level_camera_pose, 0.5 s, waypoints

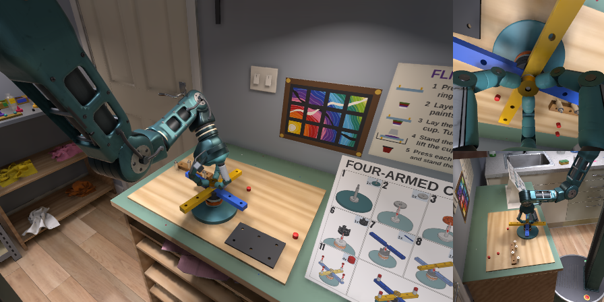R -45 447 572, 1 100 -1, -68 1 73, 23, tips 0 -20 136, 16 9 136, -18 10 136. Base. Camera 547, -1 50 87, 100 1 0
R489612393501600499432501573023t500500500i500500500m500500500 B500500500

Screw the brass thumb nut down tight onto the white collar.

R489612393500600500427500569024t500499500i501500500m499500500
